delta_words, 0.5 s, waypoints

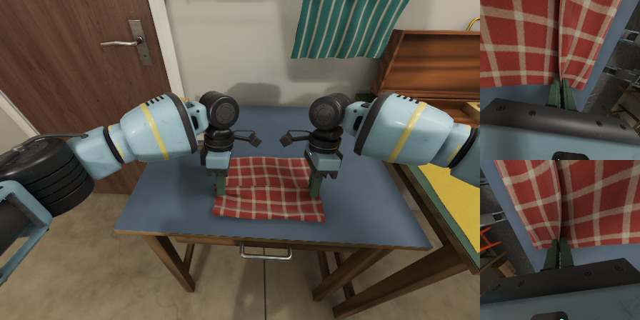R 190 436 314, -1 95 -30, 5 30 95, 4. L -49 435 318, -1 95 -30, -4 -30 -95, 4. Base. Head 3 46. Camera 1242, 0 72 70, 100 0 0

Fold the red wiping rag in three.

R up 6 away 18 tipaway 0 open 26 L right 1 up 7 away 16 tipaway 0 open 26
